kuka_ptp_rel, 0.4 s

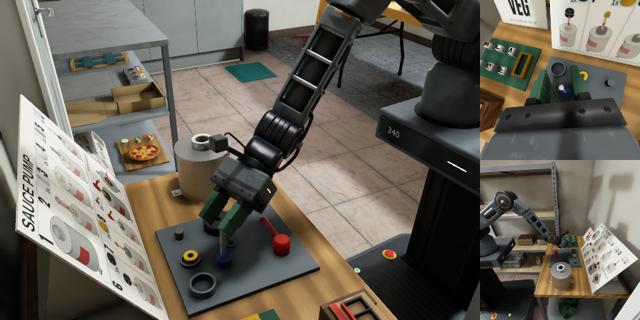R joints 1 50 97 144 28 22, 688 44 116, 80 27 -54, 32 -95 1, 35. Torso joints 522. Camera 911 534 577, -40 -74 -54, -87 49 -2

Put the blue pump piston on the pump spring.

PTP_REL {A1 0.00, A2 2.26, A3 -0.90, A4 1.47, A5 1.11, A6 -1.67}
GRIP(9.4)
